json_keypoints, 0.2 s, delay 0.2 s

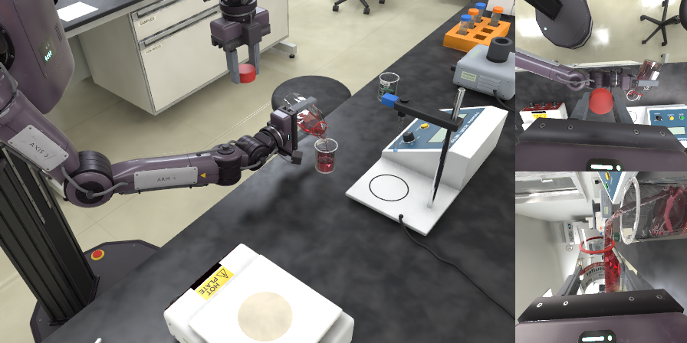R 684 53 102, 77 64 -1, 1 -2 -100, 69. L 529 -59 300, 0 0 -100, 80 60 0, 40. Camera 537 -893 766, 0 75 -66, 100 -6 -6
{"right": {"points": [592.5, -24.4, 102.8, 683.8, 53.8, 146.4, 684.8, 51.9, 57.8]}, "left": {"points": [528.5, -58.5, 419.8, 553.1, -40.5, 299.8, 504.7, -76.6, 299.7]}}

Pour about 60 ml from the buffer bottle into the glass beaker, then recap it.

{"right": {"points": [591.5, -23.2, 101.5, 681.3, 58.6, 136.1, 685.6, 49.0, 58.1]}, "left": {"points": [528.4, -58.4, 419.9, 549.1, -43.2, 299.9, 508.4, -73.6, 299.8]}}
